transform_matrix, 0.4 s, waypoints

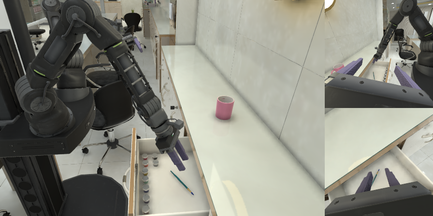R 557 -284 186, 46 -15 -87, -38 -92 -5, 44. L 355 146 484, 29 -92 -27, -94 -21 -28, 110. Camera 423 -900 779, 8 87 -50, 100 -9 0
right matrix: 0.800 -0.383 0.462 0.557 -0.356 -0.923 -0.149 -0.284 0.483 -0.045 -0.875 0.186; gripper: 0.044
left matrix: -0.203 -0.935 0.290 0.355 -0.330 -0.214 -0.920 0.146 0.922 -0.282 -0.265 0.484; gripper: 0.110

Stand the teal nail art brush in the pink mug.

right matrix: 0.791 -0.512 0.336 0.588 -0.470 -0.859 -0.202 -0.244 0.393 0.002 -0.920 0.036; gripper: 0.041
left matrix: -0.204 -0.935 0.289 0.355 -0.329 -0.212 -0.920 0.146 0.922 -0.283 -0.264 0.484
